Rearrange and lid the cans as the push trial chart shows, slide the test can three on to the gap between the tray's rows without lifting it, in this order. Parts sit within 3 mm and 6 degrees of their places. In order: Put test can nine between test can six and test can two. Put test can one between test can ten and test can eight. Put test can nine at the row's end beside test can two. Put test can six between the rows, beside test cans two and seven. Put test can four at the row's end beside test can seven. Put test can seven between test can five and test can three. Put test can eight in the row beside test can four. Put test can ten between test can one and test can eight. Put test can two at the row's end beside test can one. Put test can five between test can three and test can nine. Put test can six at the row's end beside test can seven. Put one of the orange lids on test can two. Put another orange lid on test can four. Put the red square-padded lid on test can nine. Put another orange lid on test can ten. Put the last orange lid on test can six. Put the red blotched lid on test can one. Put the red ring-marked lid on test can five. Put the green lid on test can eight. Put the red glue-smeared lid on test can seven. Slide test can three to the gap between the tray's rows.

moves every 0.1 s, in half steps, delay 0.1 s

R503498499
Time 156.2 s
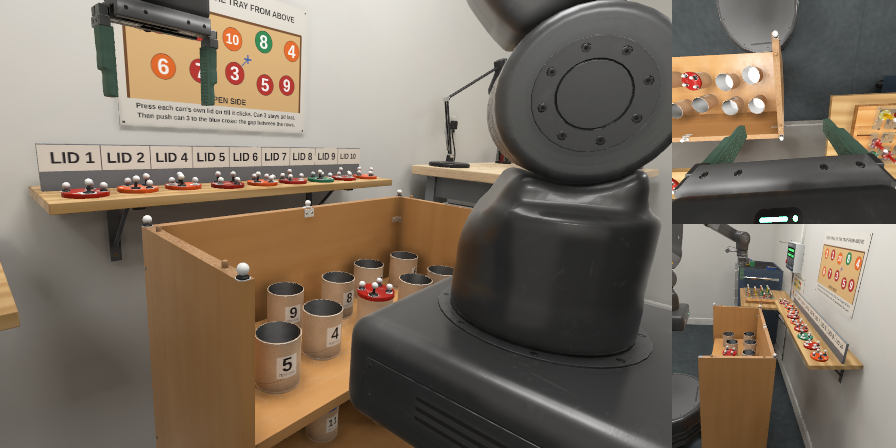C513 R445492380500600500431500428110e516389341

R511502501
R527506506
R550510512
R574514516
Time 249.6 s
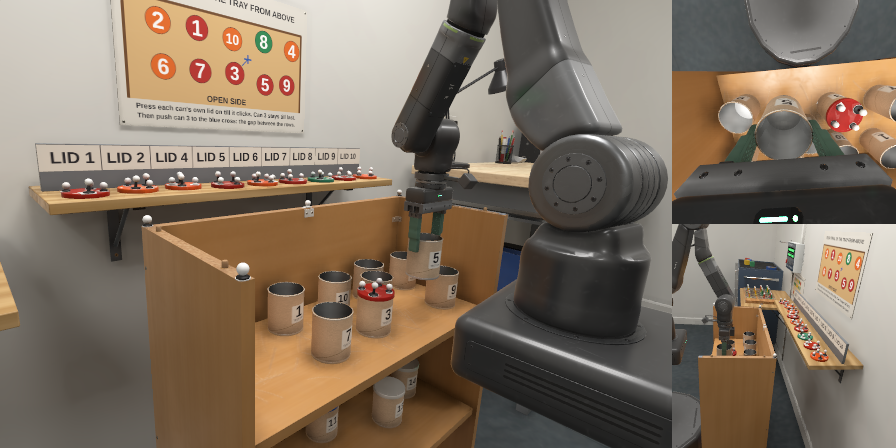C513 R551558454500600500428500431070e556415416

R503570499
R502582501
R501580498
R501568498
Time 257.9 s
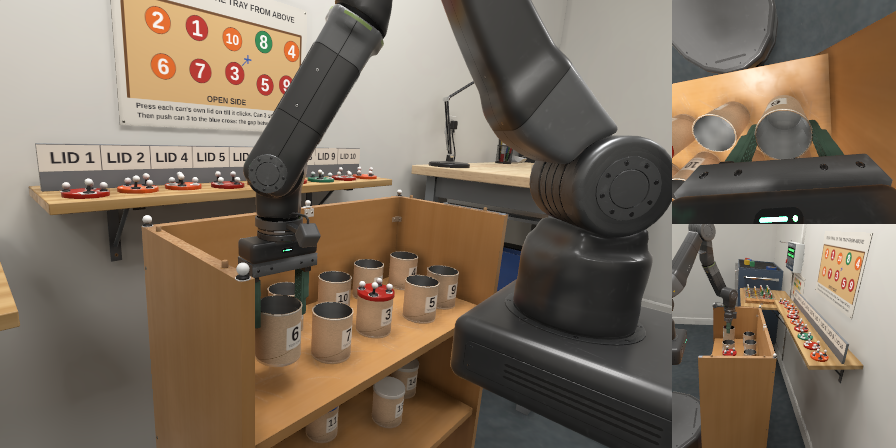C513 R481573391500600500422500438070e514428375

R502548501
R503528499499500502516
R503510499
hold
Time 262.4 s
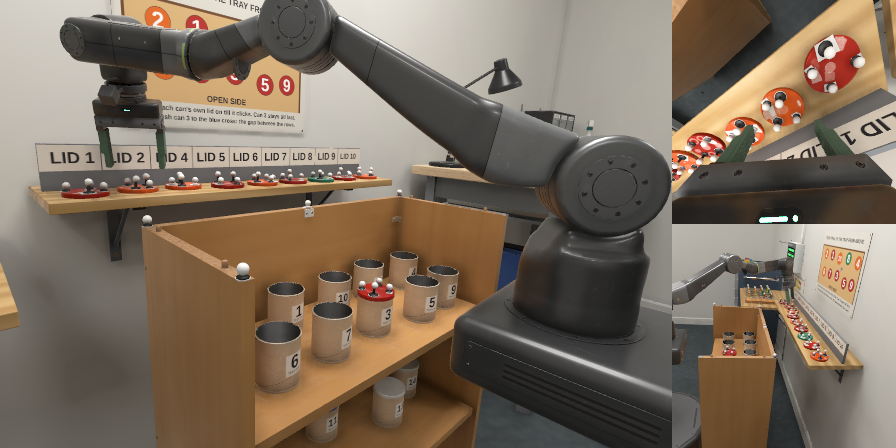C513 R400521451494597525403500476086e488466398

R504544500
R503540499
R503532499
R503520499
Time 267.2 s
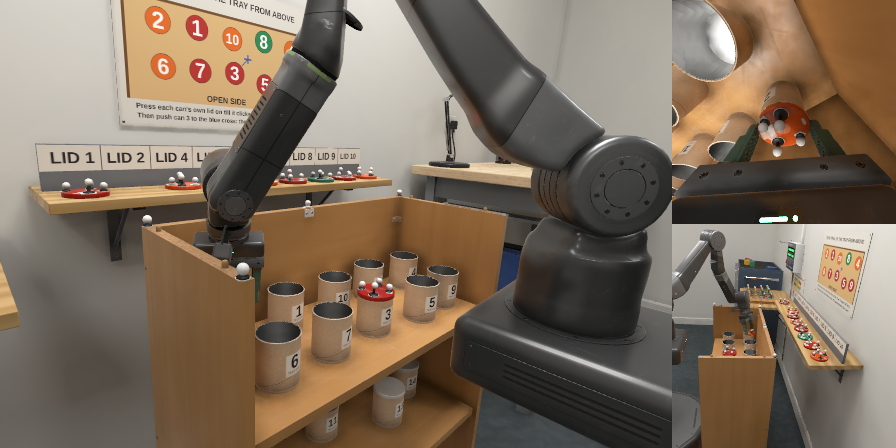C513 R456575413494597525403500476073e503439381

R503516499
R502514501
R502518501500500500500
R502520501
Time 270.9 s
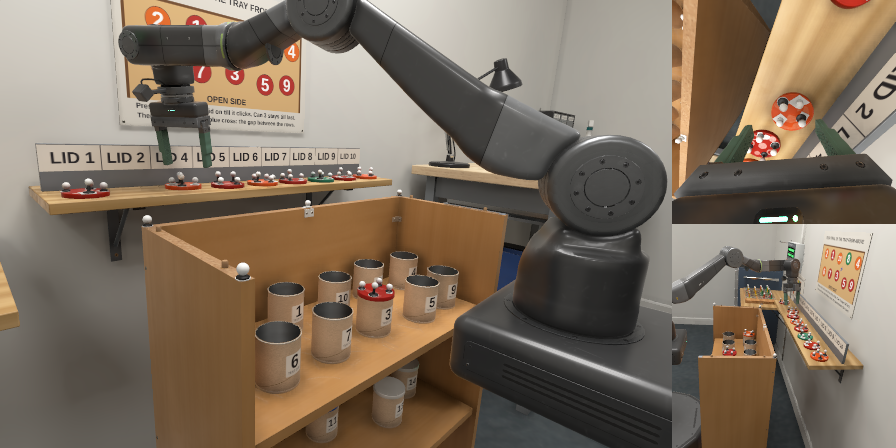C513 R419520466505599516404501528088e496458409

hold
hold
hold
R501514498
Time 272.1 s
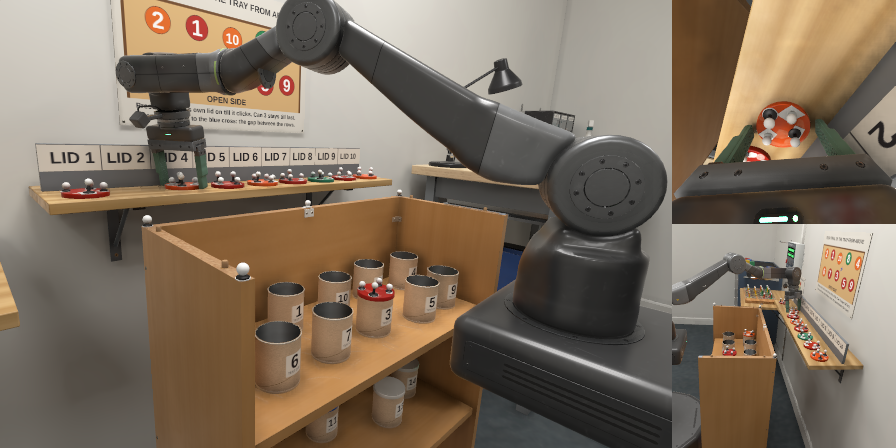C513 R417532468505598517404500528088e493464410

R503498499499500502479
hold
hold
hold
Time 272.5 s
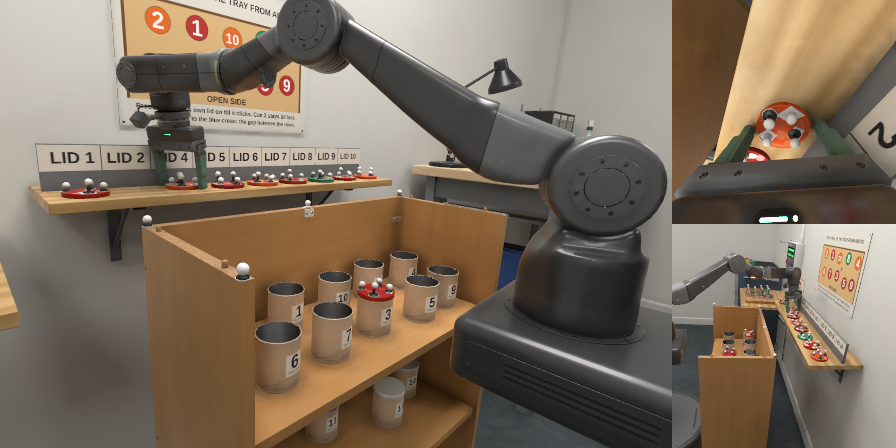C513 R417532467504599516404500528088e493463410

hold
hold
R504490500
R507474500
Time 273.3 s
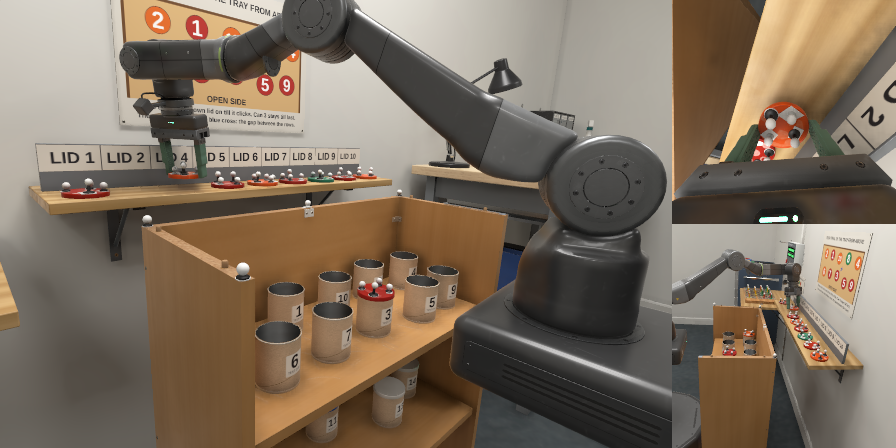C513 R420524467504599516404500528070e496458409

R587464497
R600482502
R609496507
R611504511
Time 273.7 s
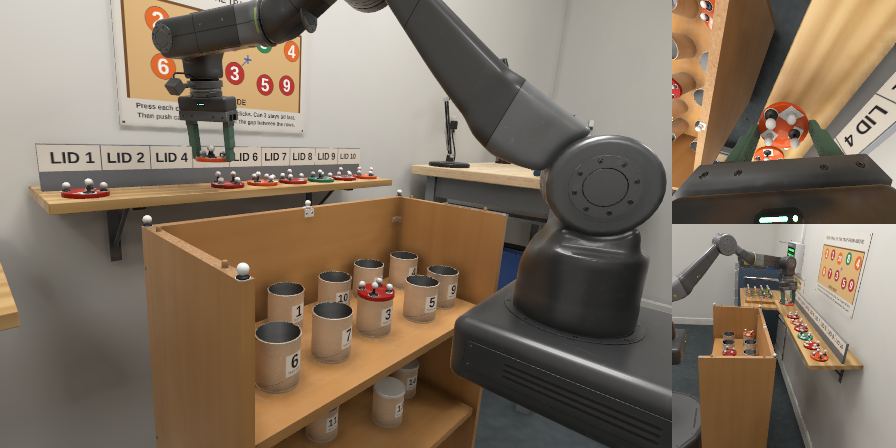C513 R437516467504599517404499528070e510439407

R610510513
R610514513
R609514514
R608516516
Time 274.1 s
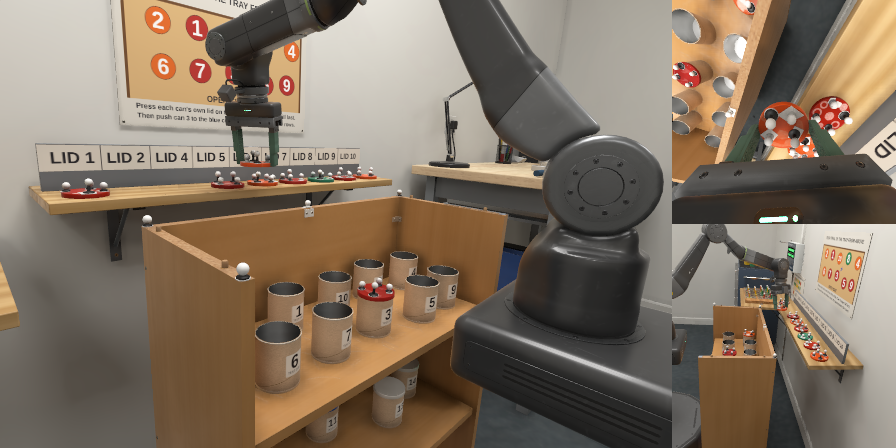C513 R460519469504599516404499528070e525426406

R608518516
R608520516
R607522515
R606522517
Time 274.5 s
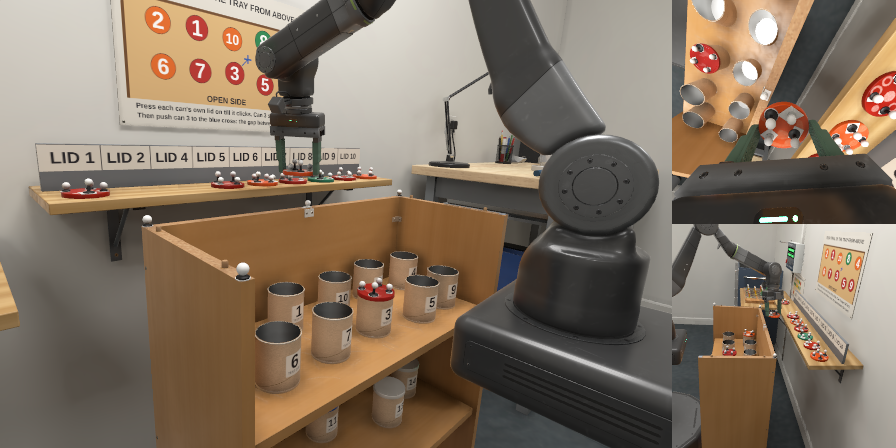C513 R483523473504599516404499527070e537419406

R607524518
R606526520
R604530520
R603532522
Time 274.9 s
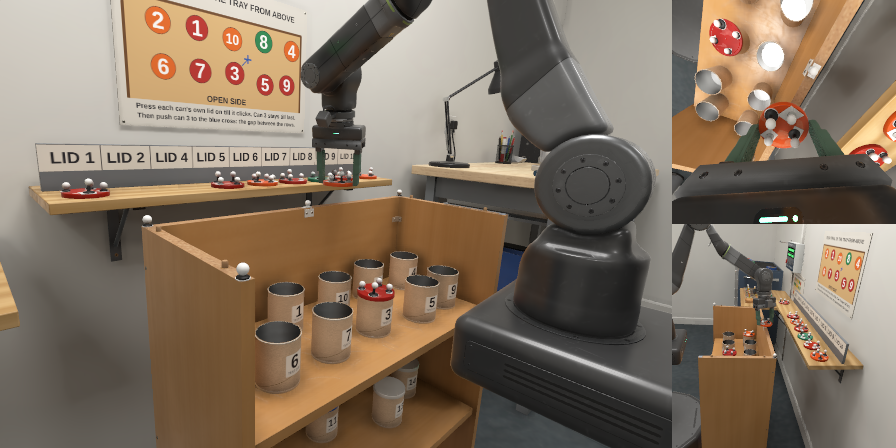C513 R506528477504599516404499528070e546415408

R601536526
R597540528
R592548532
R587554536
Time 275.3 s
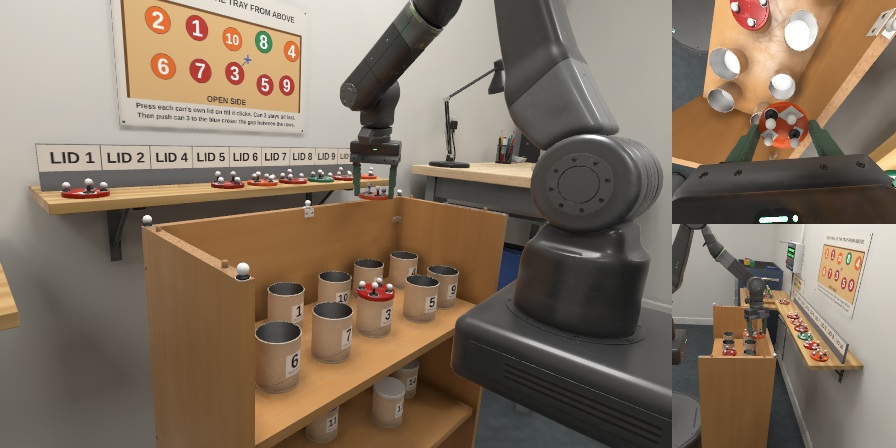C513 R527536483504599516404499527070e553415413

R578560540
R569568544
R555572545
R538572547
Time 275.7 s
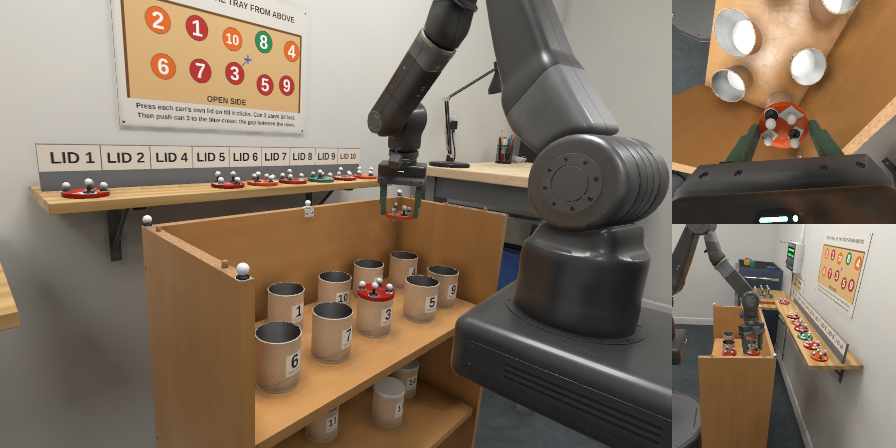C513 R544550491504599516404500528070e555420425

R523562541
R512546528
R505526515
hold
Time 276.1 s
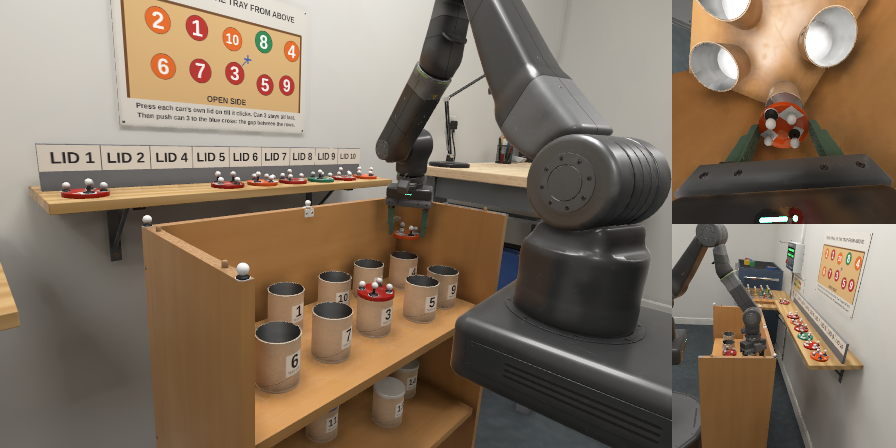C513 R550563500504599516404500528070e554429439

R500500500
hold
hold
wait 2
R498498496
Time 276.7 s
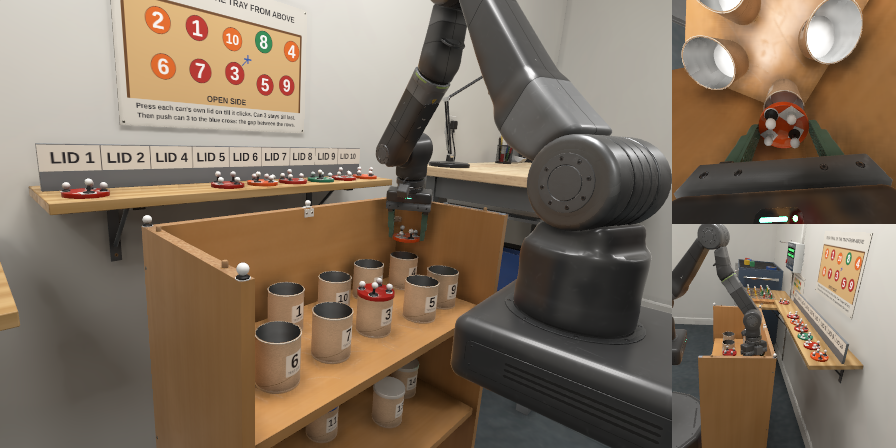C513 R550565501504599516404500528070e553430440

hold
hold
hold
R498512499
R498526499500500500490
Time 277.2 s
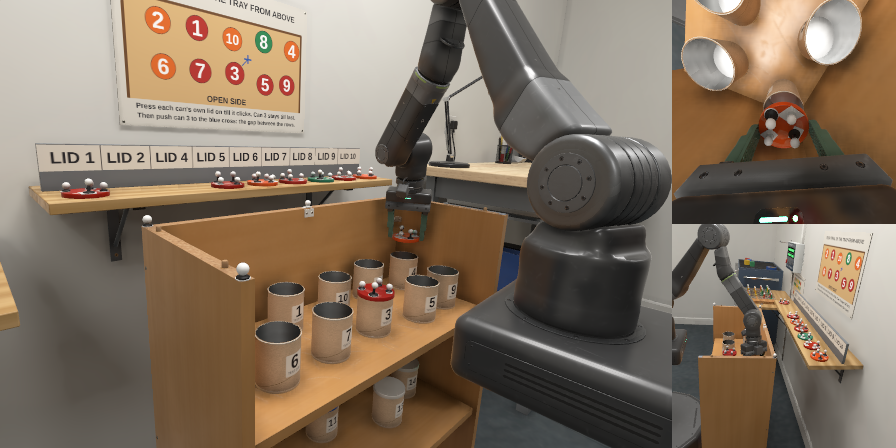C513 R549565501504599516404500528070e553430440

R499536497
R501536498
R501530498
R501524498
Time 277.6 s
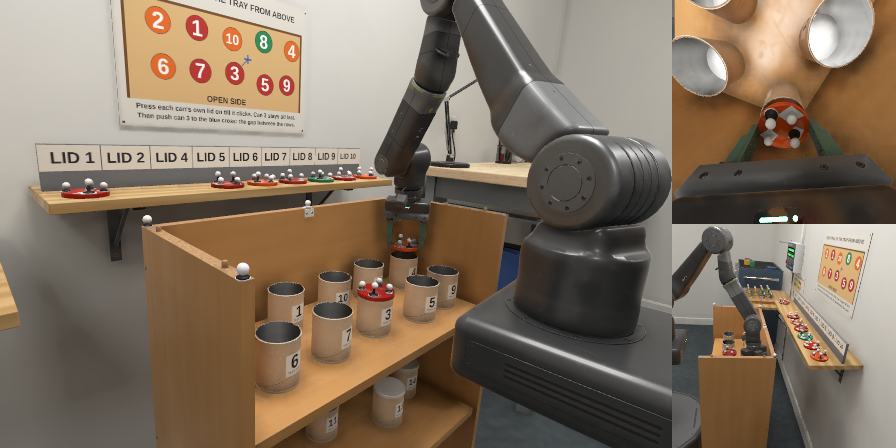C513 R549571501505599516404500528071e551435444

R501516498
R501514498
R499514497
R499516497
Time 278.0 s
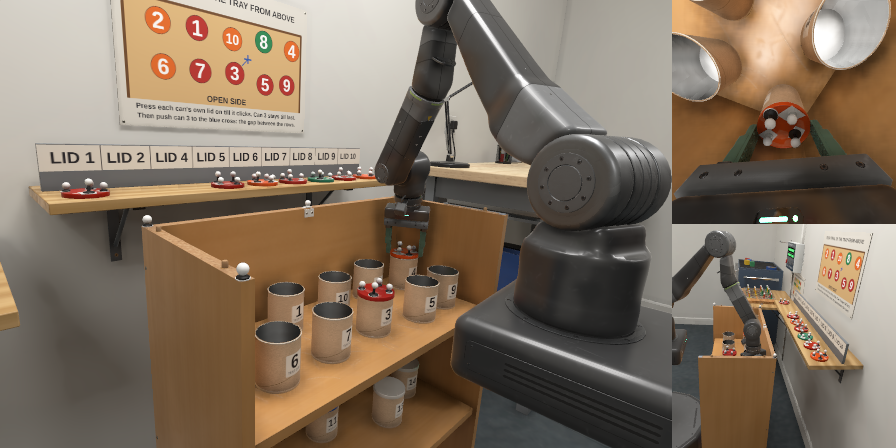C513 R549576501505599516404500528074e550438447

R499516497
R501520498
R501520498
hold
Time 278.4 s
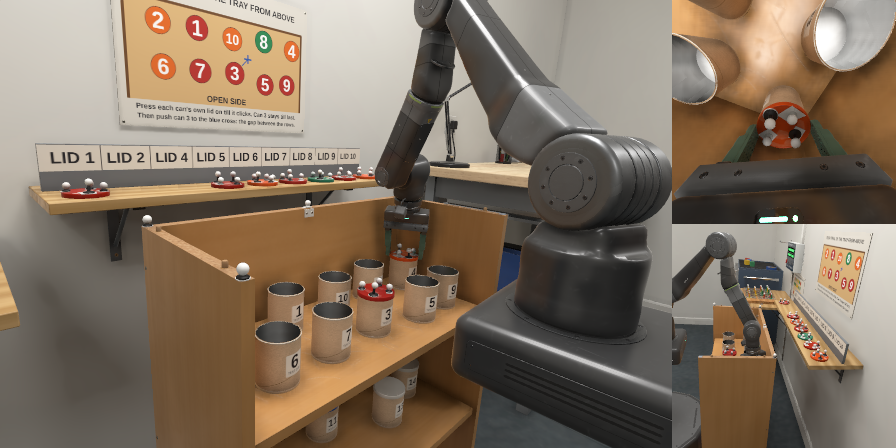C513 R549577501505598517404500528075e549439448

hold
R499508497
R499500497500502500513
hold
R501500498
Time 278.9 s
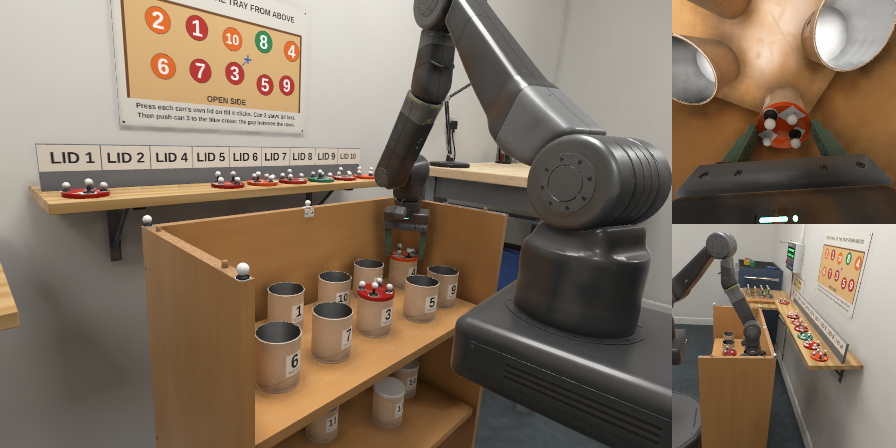C513 R549577501505598517404500528075e549439447

hold
hold
hold
R499494497
R499482497
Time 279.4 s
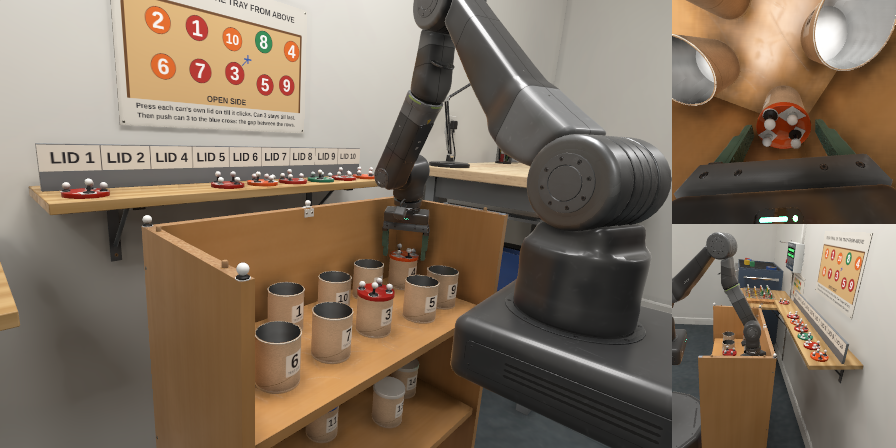C513 R549578501505598517404500528088e549439447

R500466496
R500440493
R497418489
R497400485
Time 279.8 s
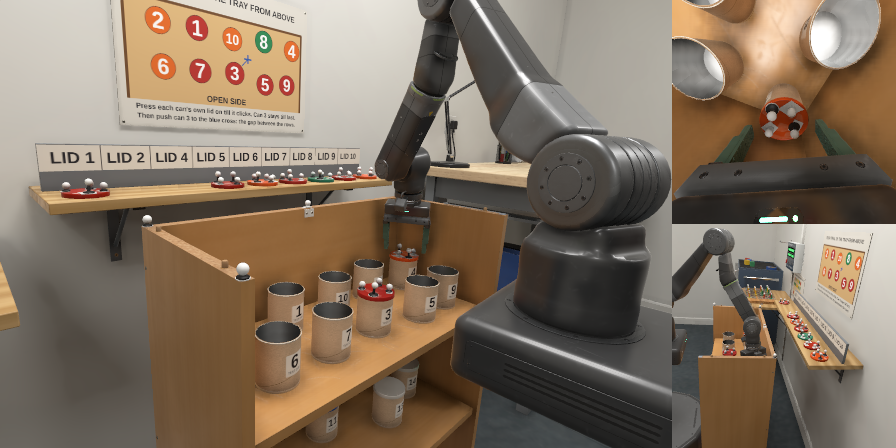C513 R549571500505598517404500528088e551434443

R497394482
R493394484
R485398494
R475408511497498501500
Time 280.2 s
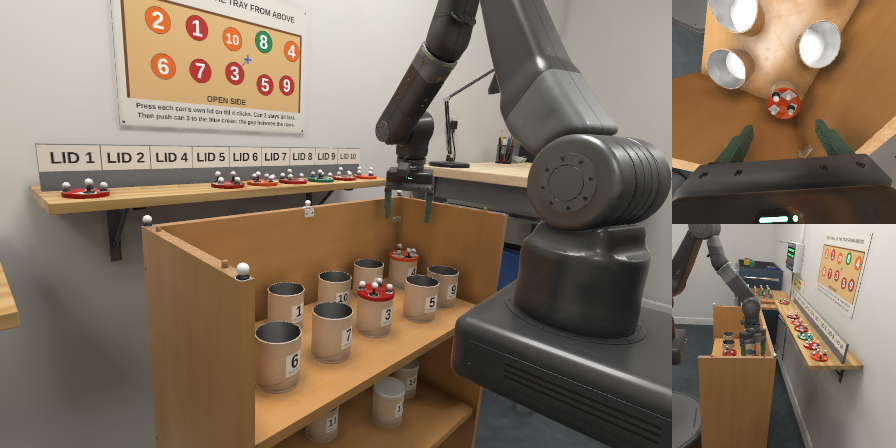C513 R548549497505598517404500528088e557421428

R464416530495496501500
R452430551495496501500
R446442566495496501500
R443456575495496501500
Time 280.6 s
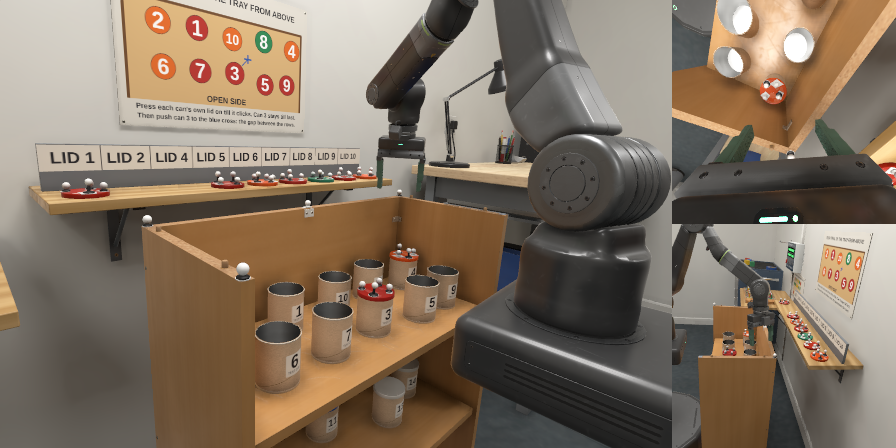C513 R541531503504599514404500526088e558418423

R441464582495496501500
R439470582495496501500
R436474583495496501500
R436480583495496501500
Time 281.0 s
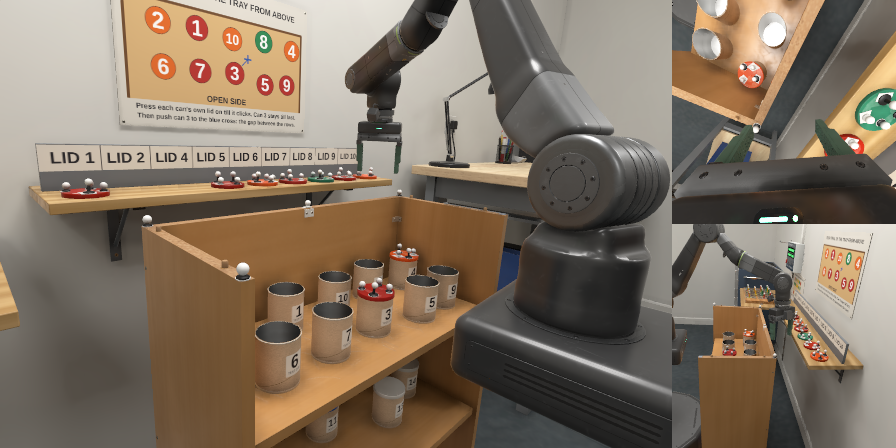C513 R528523521503599510403500524088e551427434

R434488582496496502500
R437494577496496502500
R442500568
R457504551499498502500
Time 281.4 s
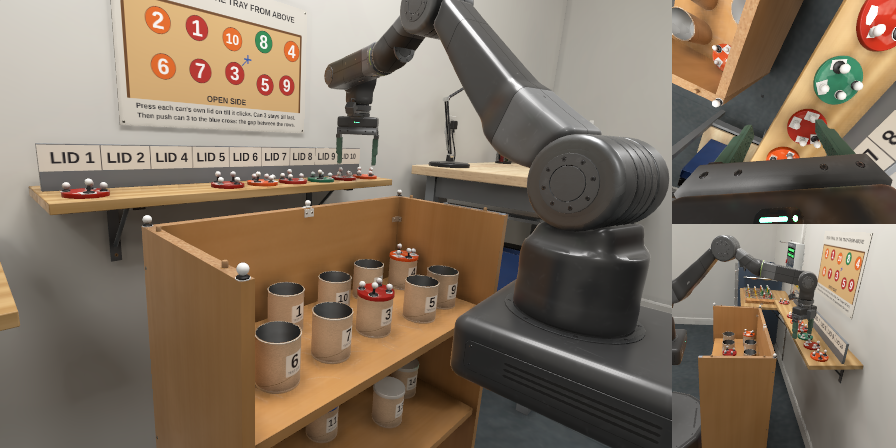C513 R514520538502600506402500521088e542444449

R470504531
R488500514
R496498502
hold
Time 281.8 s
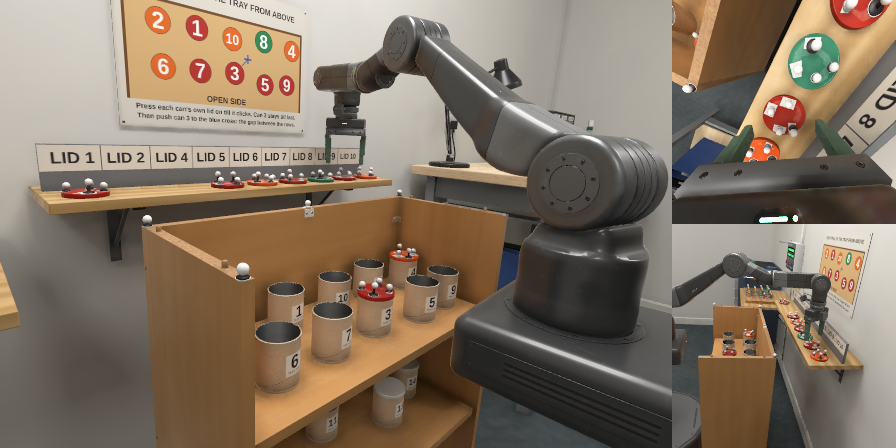C513 R507521546501600505402500520088e538457456

hold
R501516498
R501532498
R501542498
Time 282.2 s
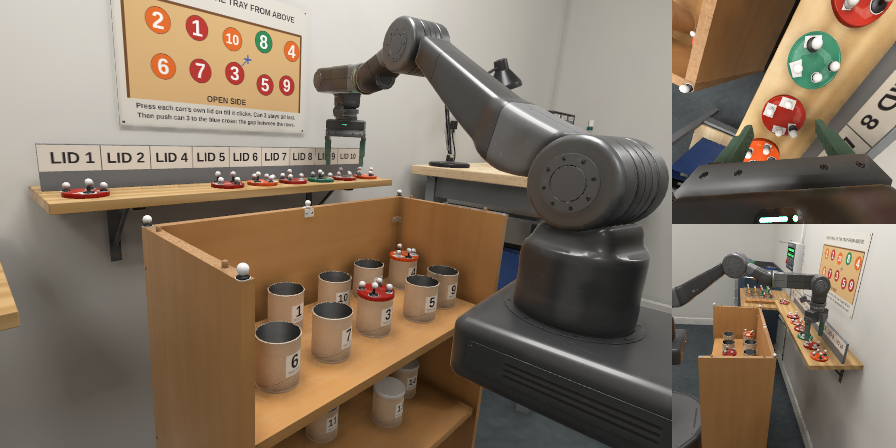C513 R508524546501600505402500520088e538457456

R498540499
R499532497
R499522497
hold
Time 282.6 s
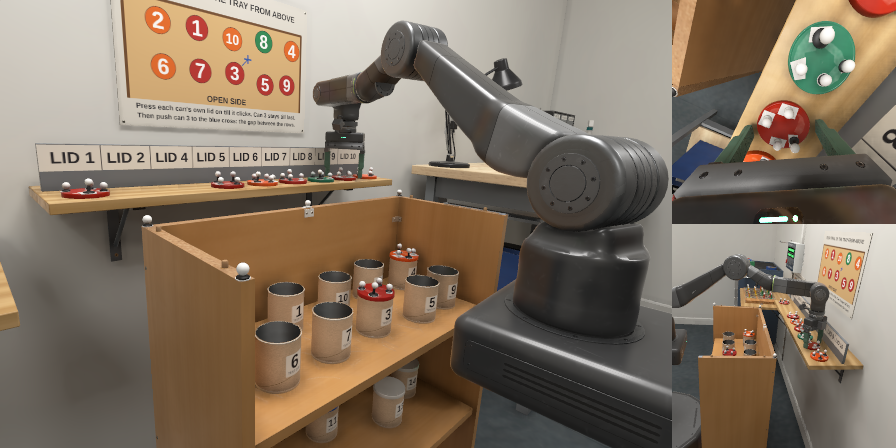C513 R507531547501600505402500520088e537459457

R502502497
hold
R501498498501500498479
hold
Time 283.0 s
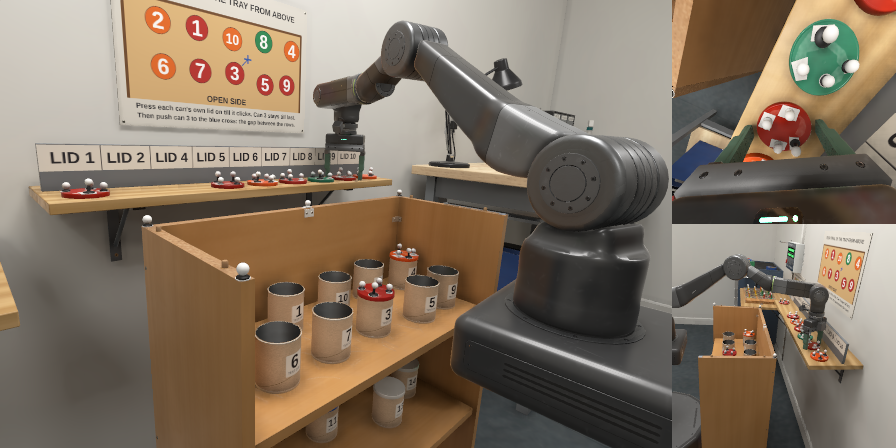C513 R508532547501600505402500520088e537459457

hold
hold
hold
hold
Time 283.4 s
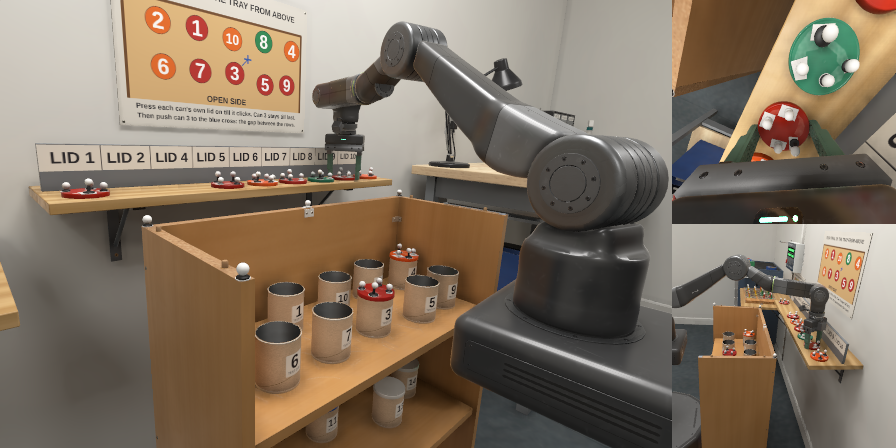C513 R508532547501600505402500520071e537459457

R505494491
R512486484500500500496
R524478466
R540472447
R553472431
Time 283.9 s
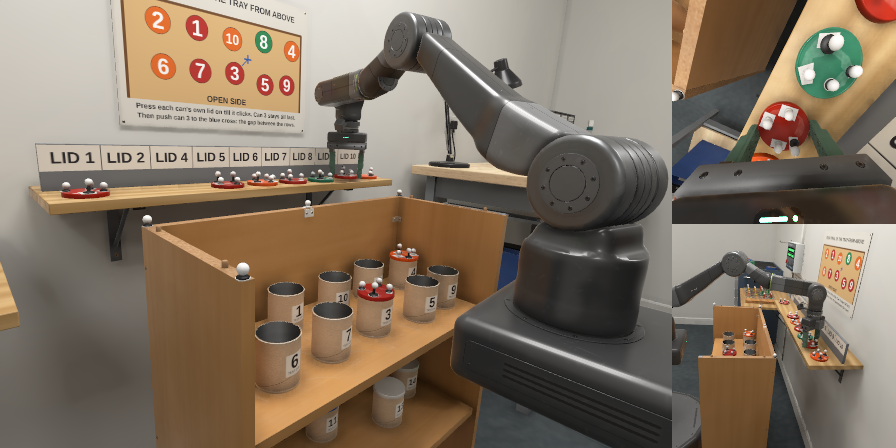C513 R510531543501600505402500520071e539453454

R562478420
R567492416
R569504415
R568516417
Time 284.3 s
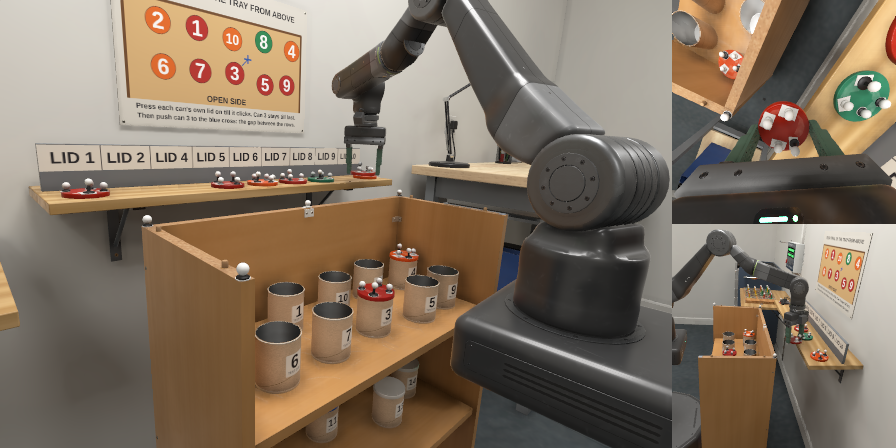C513 R523527528501600506402500520070e547434442

R567524419500500500500
R566530421
R565534422
R564540424
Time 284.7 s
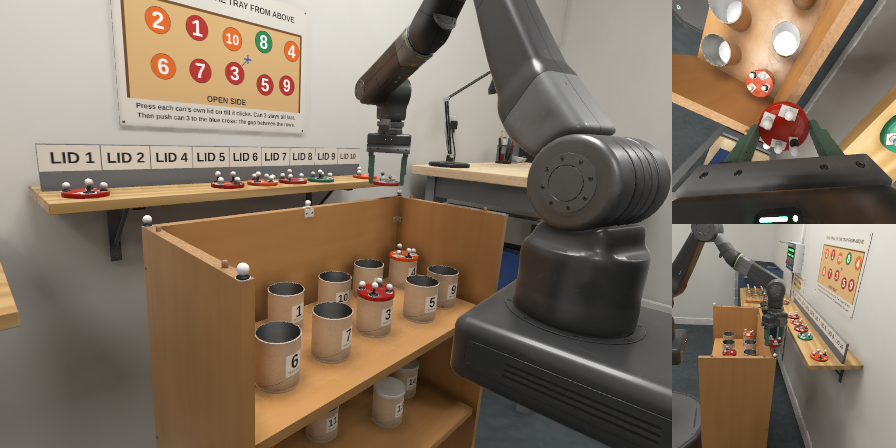C513 R537532511501600506402500520070e555424432

R563546426
R561552427
R560556428
R558560432
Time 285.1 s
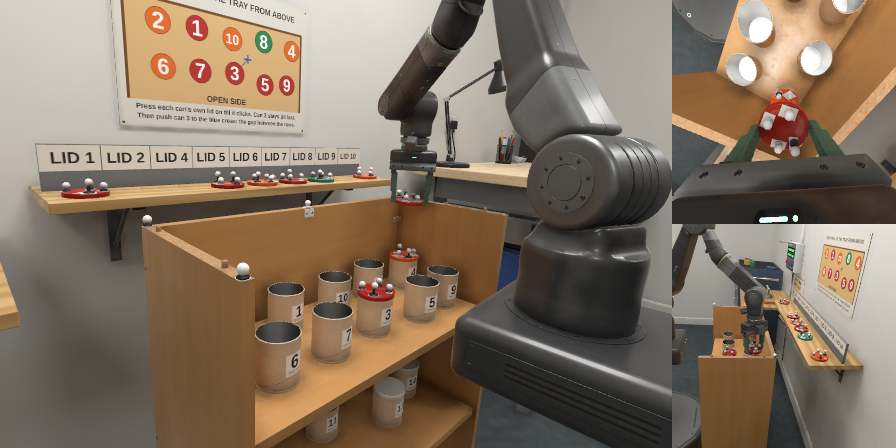C513 R551542495501600506402500520070e561419426

R554564434
R550564437
R546562444
R536552454
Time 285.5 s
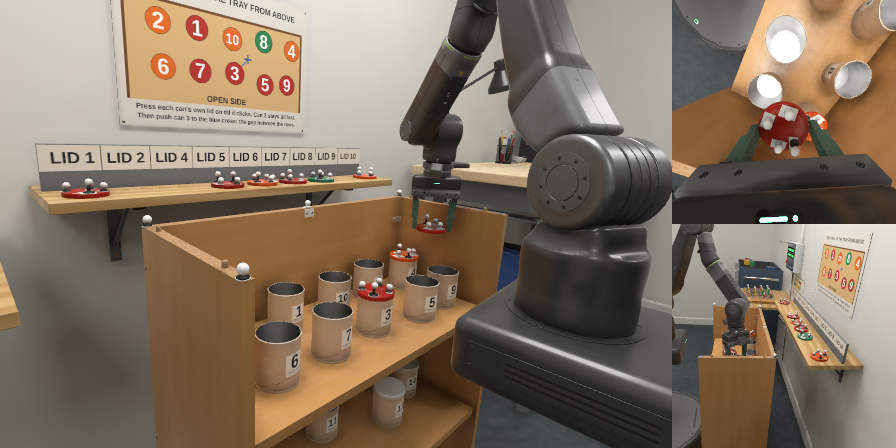C513 R562556482501600506402500520070e563419428

R525538468
R514520480
R506508490
hold
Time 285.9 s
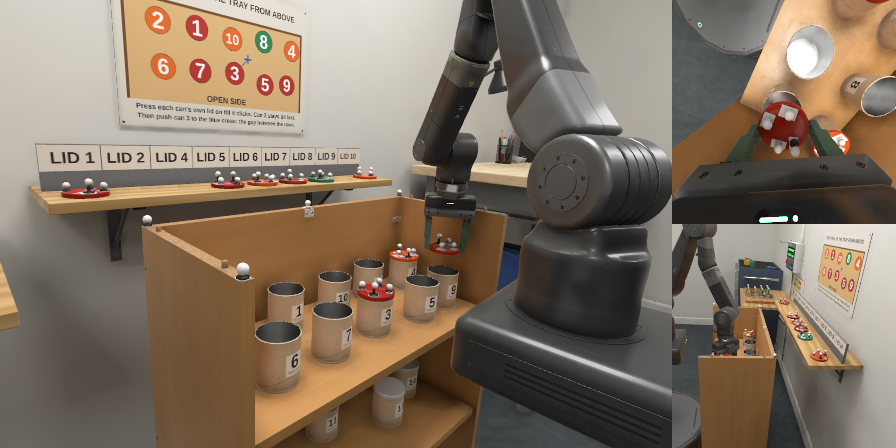C513 R568564475501600505402500520070e563422432

hold
R501512498
R499528497500500500490
R499536497
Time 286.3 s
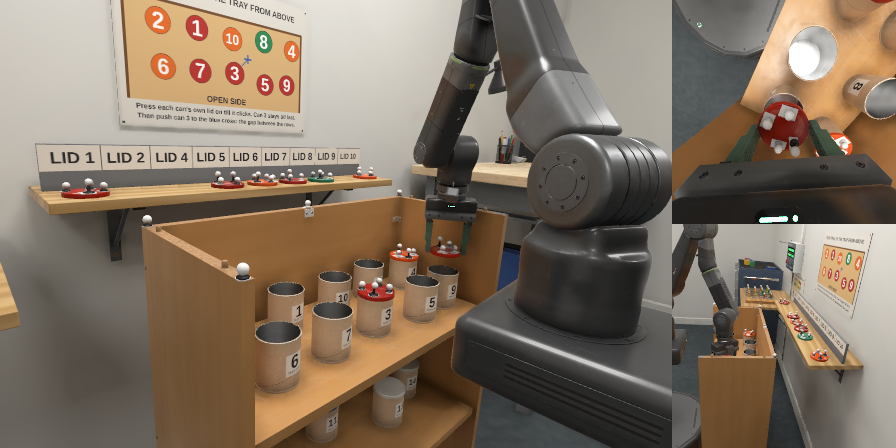C513 R568567474501600505402500520070e563423433

R499538497
R500532496
R499524497
R499518497
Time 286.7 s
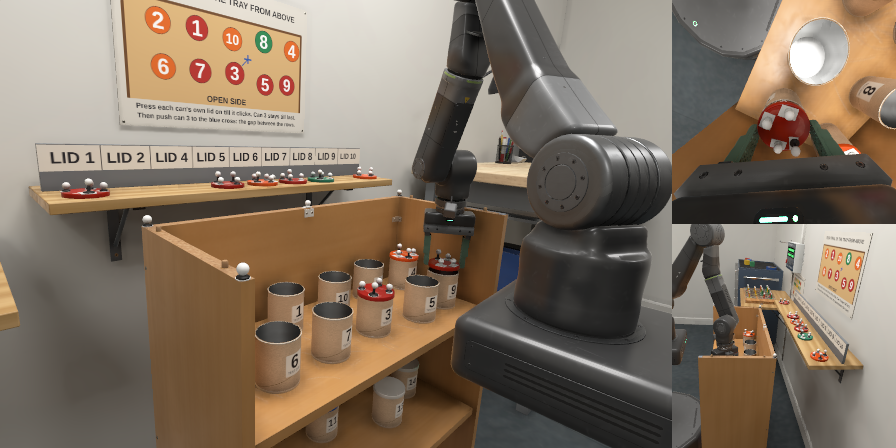C513 R568574474501600505402500520072e561428440

R501514498
R501514498
R501516498
R500516500
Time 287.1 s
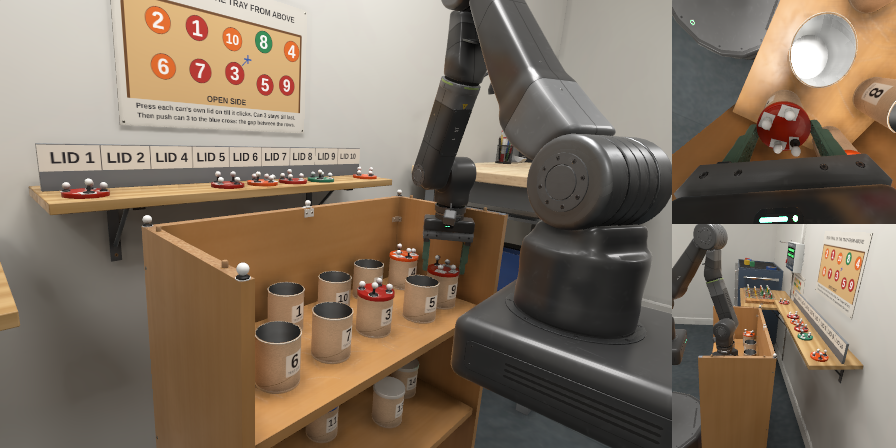C513 R568578474501600505402500520074e560431443

R500520500
hold
R501518498
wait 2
R500508500
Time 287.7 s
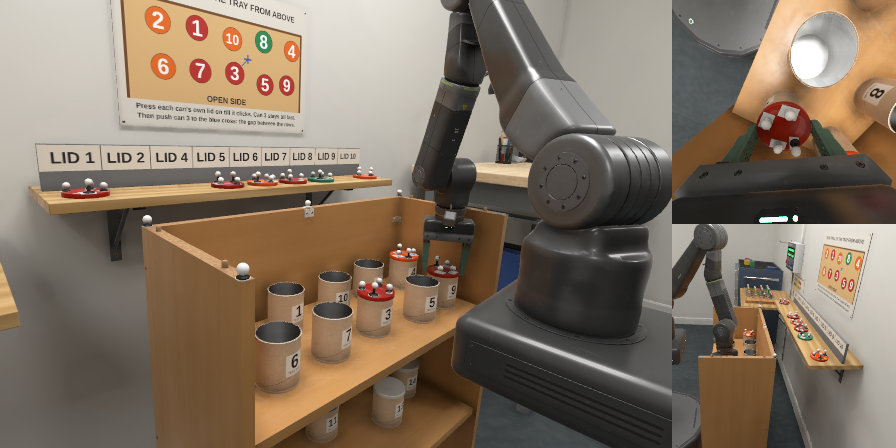C513 R568578474501600506402500520075e560431444

R501500498500500500513
hold
R501500498
hold
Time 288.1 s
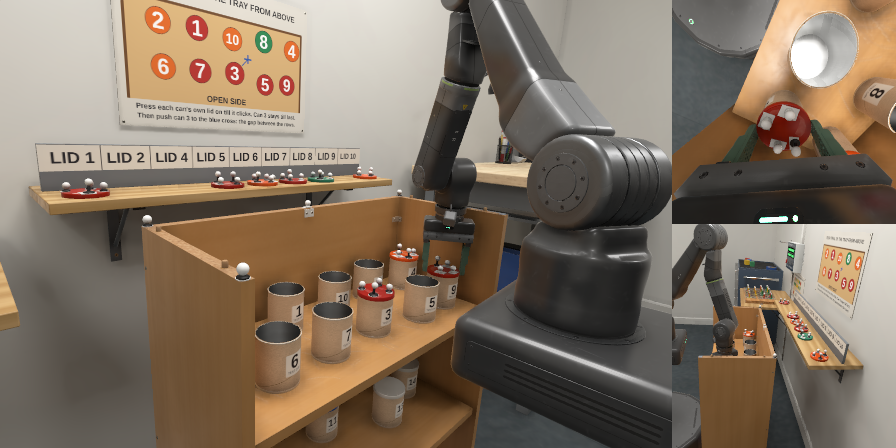C513 R568578474501600506402500520075e560431443

hold
hold
R498494499
R498482499
R500466500
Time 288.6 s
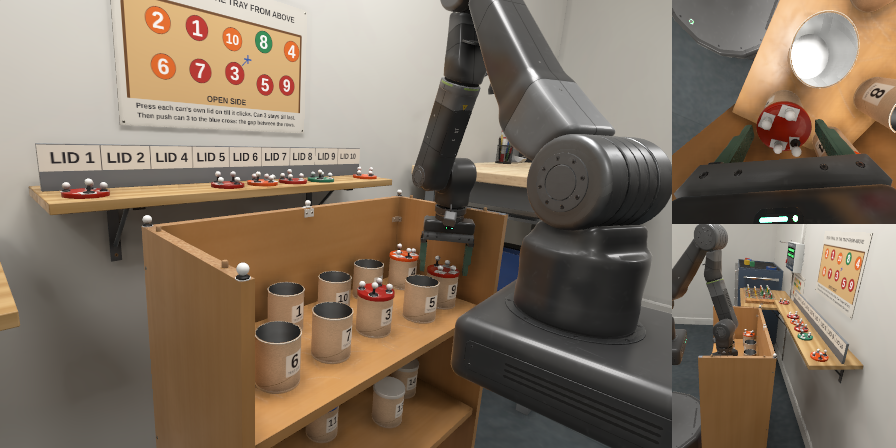C513 R568578474501600506402500520088e560431443

R499442502
R495422504
R490406510
R485400519
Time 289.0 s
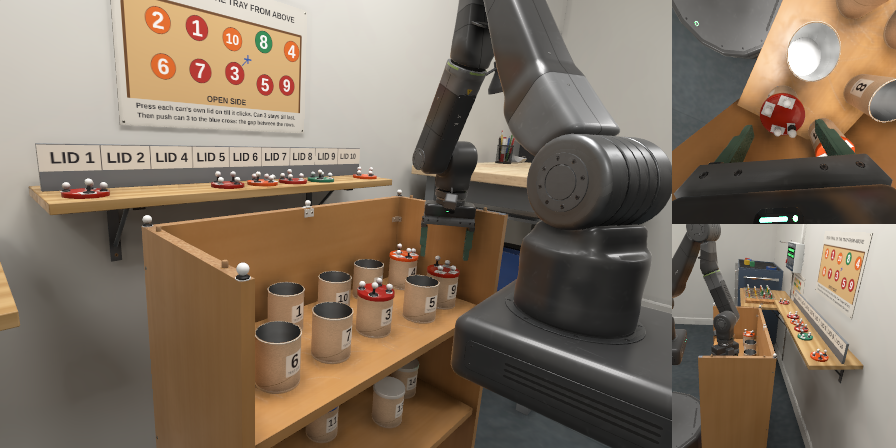C513 R568566475501600506402500519088e563423434

R477404533
R467412546
R458426561
R455438571
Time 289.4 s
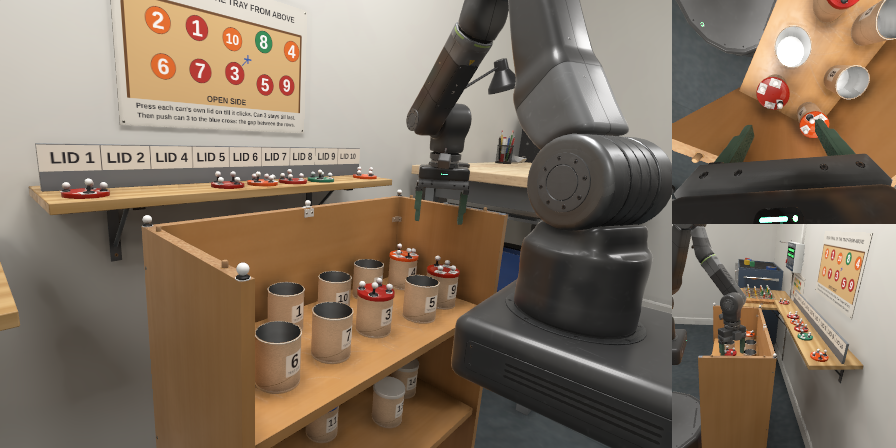C513 R563546481501600506402500520088e566415421

R452446579
R455450582500496500500
R457454586503492499500
R458458589506490501500
